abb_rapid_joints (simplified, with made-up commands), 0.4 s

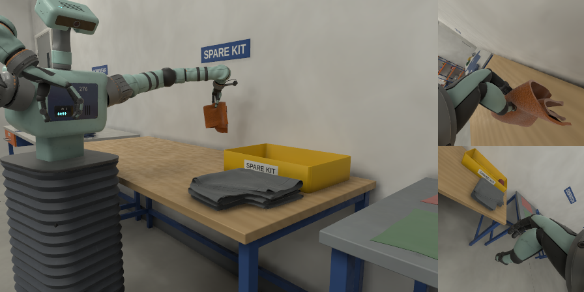R joints -32 130 39 108 155 -41 -23, 462 -251 303, 6 7 -100, 64 76 9, 47, tips 13 10 105, 18 69 105, 4 69 105. L joints -48 100 48 50 113 -129 147, 140 815 284, 0 0 -100, 87 -49 0, 0, tips 0 -26 103, 17 -34 102, 4 -41 106. Torso joints 250. Base. Camera 1171 -642 349, -56 81 -16, 82 57 0
T_ROB_R: MoveAbsJ [-32.0,130.5,39.0,107.8,154.8,-41.1,-23.0], v10, fine, tool0;
T_ROB_R: g_MoveTo 46.8;
T_ROB_R: Set_thumb [12.9,9.6,104.9];
T_ROB_R: Set_index [17.7,68.8,105.2];
T_ROB_R: Set_middle [3.6,69.0,105.0];
T_ROB_L: MoveAbsJ [-48.1,99.6,47.7,49.6,113.0,-128.7,146.7], v10, fine, tool0;
T_ROB_L: g_MoveTo 0.0;
T_ROB_L: Set_thumb [0.2,-25.5,102.7];
T_ROB_L: Set_index [17.0,-33.7,102.2];
T_ROB_L: Set_middle [4.1,-40.9,105.5];
Set_torso [249.7];
Set_base [0.0,0.0,0.0];

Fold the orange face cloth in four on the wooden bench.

T_ROB_R: MoveAbsJ [-32.1,130.5,39.0,107.7,154.9,-41.1,-23.1], v300, fine, tool0;
T_ROB_R: g_MoveTo 46.7;
T_ROB_R: Set_thumb [13.0,9.4,104.9];
T_ROB_R: Set_index [17.7,69.0,105.3];
T_ROB_R: Set_middle [3.6,69.3,105.3];
T_ROB_L: MoveAbsJ [-48.1,99.6,47.7,49.5,113.1,-128.9,146.8], v400, fine, tool0;
T_ROB_L: Set_thumb [16.7,-59.6,87.5];
T_ROB_L: Set_index [14.4,-18.3,91.9];
T_ROB_L: Set_middle [4.3,-28.4,98.4];
Set_base [111.0,-19.6,-2.7];
